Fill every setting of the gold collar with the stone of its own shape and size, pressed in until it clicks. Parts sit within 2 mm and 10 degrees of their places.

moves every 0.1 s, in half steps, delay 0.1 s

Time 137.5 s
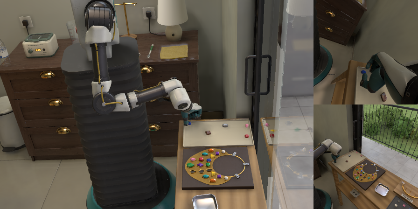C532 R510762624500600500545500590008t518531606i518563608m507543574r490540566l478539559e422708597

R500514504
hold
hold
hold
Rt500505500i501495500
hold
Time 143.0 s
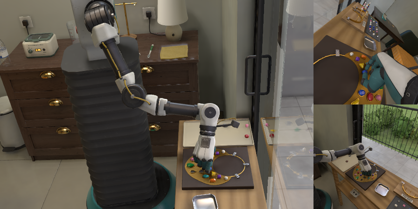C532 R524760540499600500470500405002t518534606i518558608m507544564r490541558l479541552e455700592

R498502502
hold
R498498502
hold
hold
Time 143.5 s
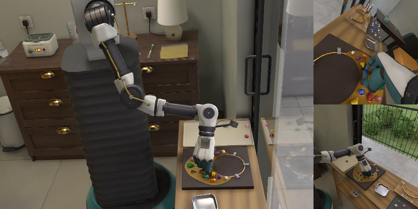C532 R524761540499600500474500403002t518534606i518558608m507544564r490541558l479541552e454701592

Rt500502499i501498499
Rt499500500i500499500
Rt500498500i500502500
Rt500497500i499503500
Rt500498500i499504500
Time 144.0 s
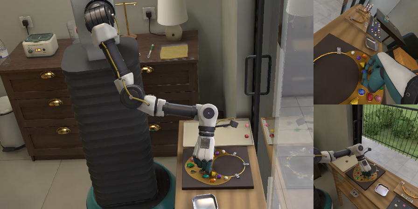C532 R523761540499600500474500403003t518534606i518558608m507544564r490541558l479541552e454701592

Rm500499505r500500502l500499502
R500492502
R500484502
R508482512498492500500m500500503r500500502l500500503
R522486530494480500500m500500504l500500503
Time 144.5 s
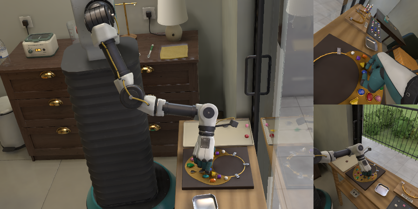C532 R523760540499600500474500403006t518532606i518562608m507543569r490541560l478540554e454700592

R544494554492462500500r500500502l500500503
R564494576490446500500r500500502
R576494590490436500500m499500502l500500502
R578496594488434498500r500500502
R578498592492434498500m500500501r500500502l501500501
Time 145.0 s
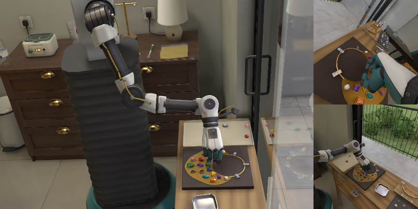C532 R535758553500600494507494400006t518532606i518562608m506543573r490541563l478540558e454704600

R578498592496434498500
R578496592498434498500r500500502l501499501
R578496592500434498500r500499501
R578502592500434498500r500499501
R578510592502434498500
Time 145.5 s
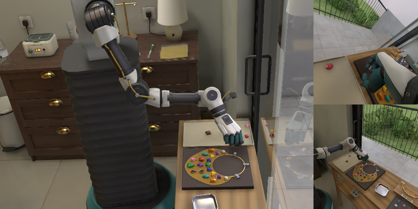C532 R554758575505599491558490419006t518532606i518562608m507543574r490541565l479539560e458707612

R568516580502442498500
R552518560502454498500
R528514536500472500500
R510508518
R502498506
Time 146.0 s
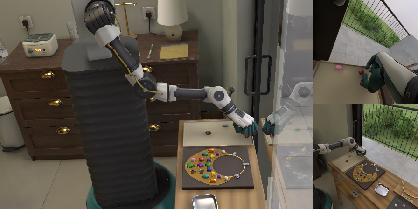C532 R569762592508599494586490451006t518532606i518562608m507543574r490540566l479539560e465705619

hold
hold
R496500500t500497500i500503499
R494502500
R494508500
R496512502
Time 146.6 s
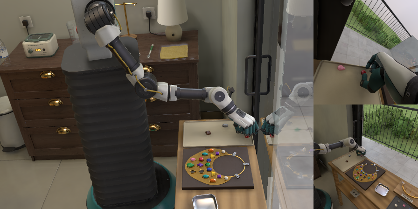C532 R570763592509599495587490452009t518530606i518564608m507543574r490540566l479539560e466705619

R498510502
hold
hold
hold
Rt500505500i500495500
hold
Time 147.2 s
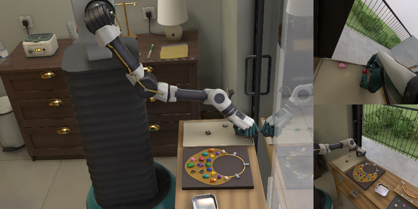C532 R569765592509599495587490452010t518529606i518565607m507543574r490540566l479539560e466705619

hold
Ri500498500
Rt500499499i500498499
Rt500501498i501496498m500500497r500500497l500500498
R498490502l501500497
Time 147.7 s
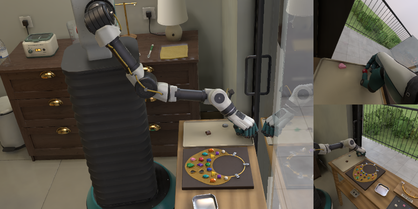C532 R569765592509599495587490452005t518532606i518561608m507543574r490540565l479539560e466705619

R498476502t500503499m500500497
R486470504t500503499i500496499m500500497r500500497l501500497
R464476506t500502499i500497499m500500497
R442490508t500501499m500500497
R434500510m500501498r499501499l500501499
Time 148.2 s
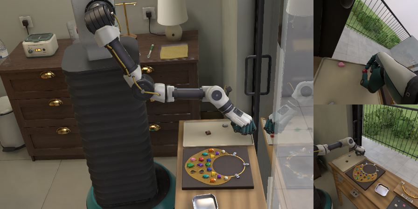C532 R565761593509599495587490452005t518532606i518561608m507543569r491540561l480539555e462706618

R448510508
R472520506
R492520504
hold
hold
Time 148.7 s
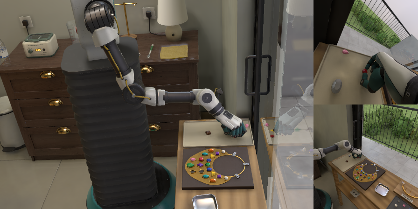C532 R557765594509599495587490452005t518532606i518561608m507544567r490541560l479540555e452710618

hold
hold
Rt500501500i500498499
Rt499500500i500499500
R500496500t500497501i500502500
Rt500496500i500504500
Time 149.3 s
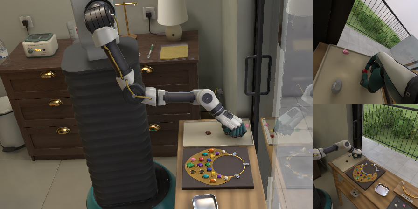C532 R557765594509599495587490452005t518532606i518561608m507544567r490541560l479540555e452710618

hold
Ri499503500m500499503r500500502l500500502
Rm500499505
Rm500500505
R498492502m500500504r500500502l500500502
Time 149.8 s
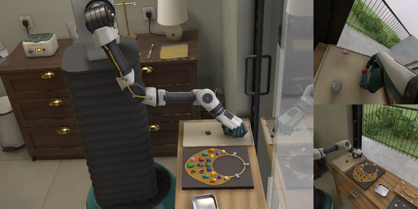C532 R557765594509599495587490452011t518528606i517565608m507543570r490541562l479540556e452710618

R498484502r500500502
R500480502504496504500r500500502l500500502
R502484502508488514500r500500502
R502490502510484518500r500500502
Rm500500501
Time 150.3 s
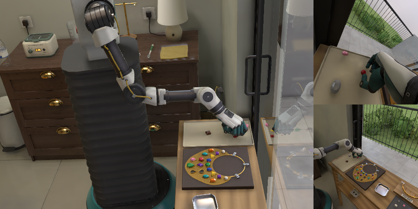C532 R557763594505600497589494454011t518528606i517565608m507543574r490541564l478540559e453710616

Rl501499501
hold
hold
R498506504
R496514504500502500500
R496512504
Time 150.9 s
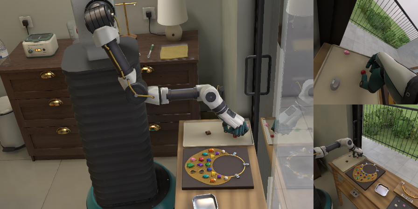C532 R557763594500600500591500458011t518528606i517565608m507543574r490541566l479539560e455709615

hold
hold
Rt500505500i501495500
hold
Ri501495500
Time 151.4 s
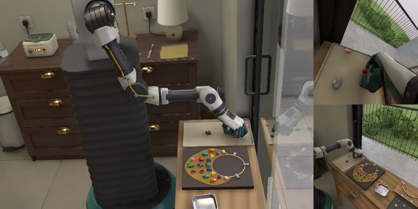C532 R557765594500600500591500458008t518531606i518563608m507543574r490541566l479539560e455709616

Ri501495500
Rt500498500i500498499
Rt500501498i500497497m500500498r500500498l500500498
R498496502t500502498i500497497m500500497r500500497
R500482502t500505498i500496499m500500497l501500497
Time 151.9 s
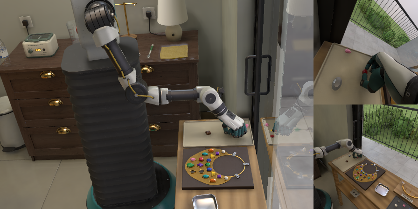C532 R557765594500600500591500458005t518531606i518560607m507543573r490541565l479539559e455709616

R496466498t500504499m500500497r500500497
R482460476500498500500m500500497r500500497l501501497
R462466450500496500500t500503498m500500497
R440476418500494500500i501495497m500500497r500500497l500500498
R424484398500492500500m500500497l500500498
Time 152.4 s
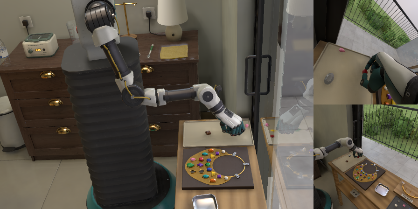C532 R553758588500600500591500459005t518532607i518560609m507543568r490541561l479540555e452709610

R413490386500492500500
R413494384500492500500m500501498r500501498l500501499
R413496384500492500500
R415496386500492502500
R415498386500492502500
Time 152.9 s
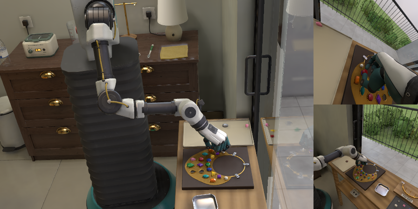C532 R533757561500600500594500465005t518532607i518560608m507544565r490541558l479540553e432699581

R417498390500492500500
R434500412500494500500
R456500440500496500500
R478506470
R490510490
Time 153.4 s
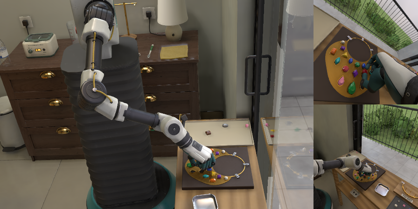C532 R517758539500600500596500470005t518532607i518560608m507544565r490541558l479540553e421676560

R498508500
hold
hold
hold
R500498504
R500500506
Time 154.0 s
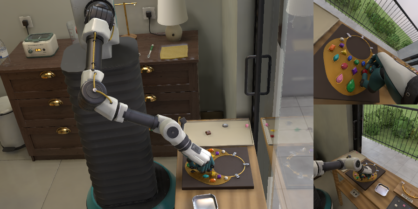C532 R516760539500600500595500470005t518532607i518560608m507544565r490541558l479540553e421677561

R500502506
R500504504
hold
hold
hold
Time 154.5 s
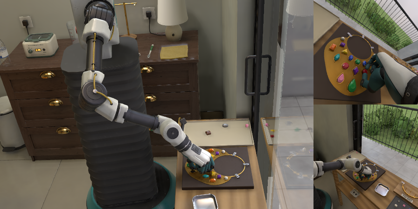C532 R516761539500600500595500470005t518532607i518560608m507544565r490541558l479540553e421679562

Rt500502498i501496498r500501500l500501499
Rt500501499i500499499l500501500
R500496502t500499500i500501500r500499500l500499500
Rt500496502i499503500r500499500l500499501
Rt500496501
Rt500499500i500503500m500499503r500500502l500500502
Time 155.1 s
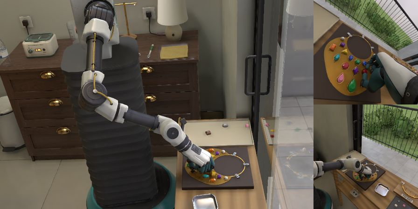C532 R516761539500600500595500470007t518531607i518561608m507544565r490541558l478540553e421679562

Rm500500506r500500504l501499504
R500488502t500501499i500501499m500500506r500499503
R502482506m500500505r500500502l501499504
R516482524498502500500m499500503r500500502l500500502
R532490550500506500500m499500502l500500502
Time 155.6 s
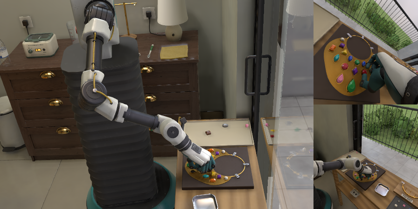C532 R517759539500600500595500470009t518530607i518564608m507544572r491540562l479539557e421677561

R556494582500512500500m500500502r500500502
R570496602500516500500r500500502l500500501
R579496612500516500500
R581496614500516498500r499500502
R581496612506516494500
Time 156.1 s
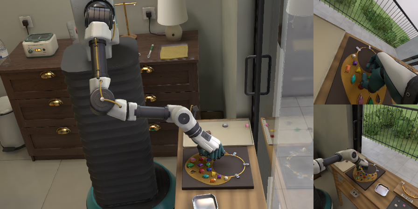C532 R529758557500600500592500461009t518530606i518564608m507543574r491540565l478539559e428694576

R581498612514516486500r500500501
R581498610522514476500
R581498608528512468500
R581498608530510464500
R580500604528510466500
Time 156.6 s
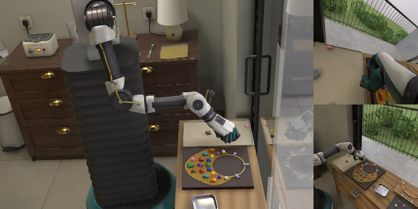C532 R550758584514598512586494450009t518530606i518564608m507543574r490540566l478539559e441708600

R578506598522508474500
R574510588514506484500
R562514570506504492500
R548514554
R528510534
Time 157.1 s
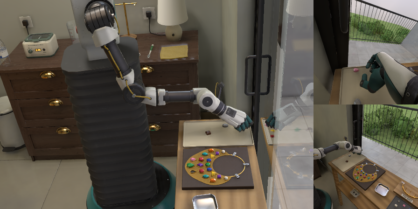C532 R569760607533591526581487443009t518530606i518564608m507543574r490540566l478539559e454710619

R516504522
hold
hold
hold
hold
hold
